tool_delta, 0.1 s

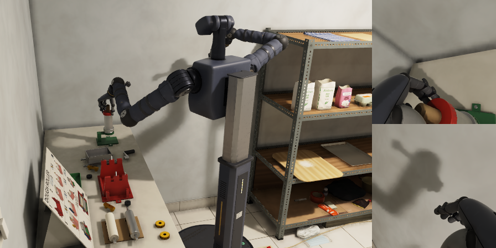R 209 514 2406, 0 100 0, -68 0 73, 96, tips 15 -12 123, 21 106 124, 4 106 125, -13 107 122, -28 104 102. L -438 767 2095, -1 100 -1, 82 0 -58, 52, tips 16 -12 125, 24 -79 126, 6 -78 125, -10 -40 60, -21 -40 54. Base. Camera 961, 1 37 93, 100 -4 0

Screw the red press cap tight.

R500500500500500500500 L499501501501501548485t499478496i499515497m500513497r500499497l500500498 B500500500
